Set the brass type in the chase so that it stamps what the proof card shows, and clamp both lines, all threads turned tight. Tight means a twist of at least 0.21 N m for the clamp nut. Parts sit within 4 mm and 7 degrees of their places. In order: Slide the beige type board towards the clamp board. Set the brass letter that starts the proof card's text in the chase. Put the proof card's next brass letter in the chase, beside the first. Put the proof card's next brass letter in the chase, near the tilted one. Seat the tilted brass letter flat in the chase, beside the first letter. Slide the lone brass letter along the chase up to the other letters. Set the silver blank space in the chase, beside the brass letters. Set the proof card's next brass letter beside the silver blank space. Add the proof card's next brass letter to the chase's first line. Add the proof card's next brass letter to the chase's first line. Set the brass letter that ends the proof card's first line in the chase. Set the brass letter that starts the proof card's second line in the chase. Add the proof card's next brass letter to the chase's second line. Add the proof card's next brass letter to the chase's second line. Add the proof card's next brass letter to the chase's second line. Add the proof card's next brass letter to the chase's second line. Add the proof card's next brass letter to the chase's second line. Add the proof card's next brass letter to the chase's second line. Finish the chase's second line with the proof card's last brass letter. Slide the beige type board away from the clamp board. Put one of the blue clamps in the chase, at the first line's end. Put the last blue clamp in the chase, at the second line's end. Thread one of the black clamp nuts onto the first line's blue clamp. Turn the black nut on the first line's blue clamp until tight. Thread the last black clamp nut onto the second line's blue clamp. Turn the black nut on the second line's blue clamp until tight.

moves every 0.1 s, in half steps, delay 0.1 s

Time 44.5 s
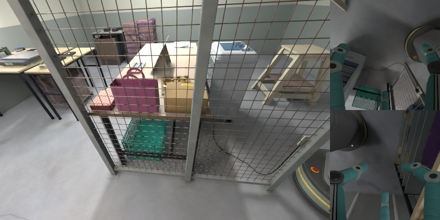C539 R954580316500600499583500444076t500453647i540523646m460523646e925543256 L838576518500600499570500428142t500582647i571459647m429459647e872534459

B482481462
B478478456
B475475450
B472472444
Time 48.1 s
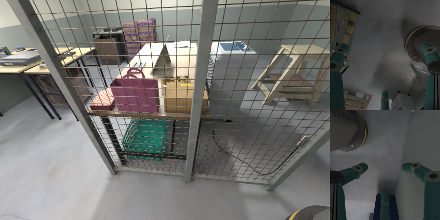C539 R687580130499600500446500416076t500453647i540523646m460523646e627543158 L887576250500600500429500429142t500582647i571459647m429459647e829534215

B489481487
B484473482
B479466476
B475460472
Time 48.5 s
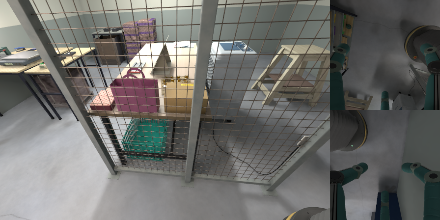C539 R673580129499600500443500418076t500453647i540523646m460523646e616543160 L878576241499600500427500432142t500582647i571459647m429459647e820534210

B472455468
B469450465
B467446462
B464442459
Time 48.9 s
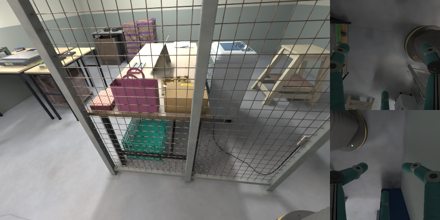C539 R634580131499600500434500425076t500453647i540523646m460523646e578543168 L849576220500600501420500440142t500582647i571459647m429459647e787534194

B462439457
B461438456
B460437455
B460436454
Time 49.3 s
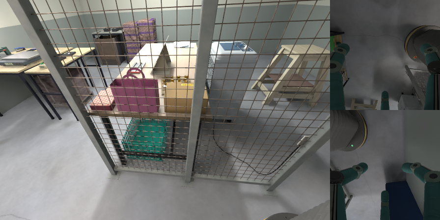C539 R589580137500600501425500434076t500453647i540523646m460523646e539543182 L814576199500600501413500451142t500582647i571459647m429459647e749534181

B460437455
B461439457
B463441459
B466444460
